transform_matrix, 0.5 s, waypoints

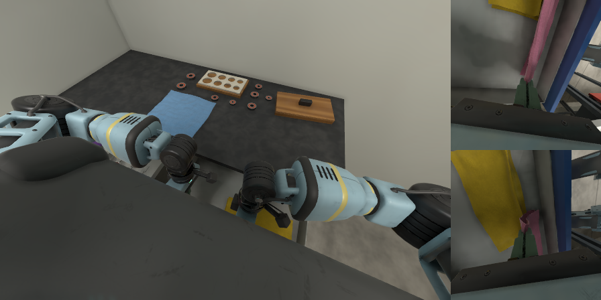R 270 4 746, -28 -1 -96, -96 -1 28, 2. L 269 203 747, -27 -1 -96, -96 0 27, 2. Base. Head 23 57. Camera 191 27 1258, 50 21 -84, 39 -92 0
right matrix: 0.010 -0.959 -0.283 0.270 -1.000 -0.008 -0.011 0.004 0.008 0.283 -0.959 0.746; gripper: 0.002
left matrix: 0.004 -0.962 -0.275 0.269 -1.000 -0.001 -0.012 0.203 0.011 0.275 -0.962 0.747; gripper: 0.002
base: 0.000 0.000 0.000
head: 0.400 0.999

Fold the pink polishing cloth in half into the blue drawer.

right matrix: 0.010 -0.990 -0.142 0.298 -1.000 -0.009 -0.008 0.004 0.007 0.142 -0.990 0.723; gripper: 0.001
left matrix: 0.002 -0.990 -0.142 0.297 -1.000 0.000 -0.016 0.203 0.016 0.142 -0.990 0.725; gripper: 0.001
